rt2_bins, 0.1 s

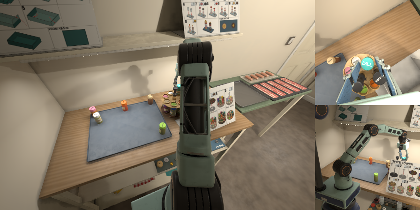R 651 -311 1079, 25 -8 -96, -27 -96 1, 54. Base. Head -20 43. Camera -2 106 1577, 69 -25 -68, -35 -94 0

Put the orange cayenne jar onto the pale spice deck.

0 129 131 138 128 128 128 155 128 128 128 128 128
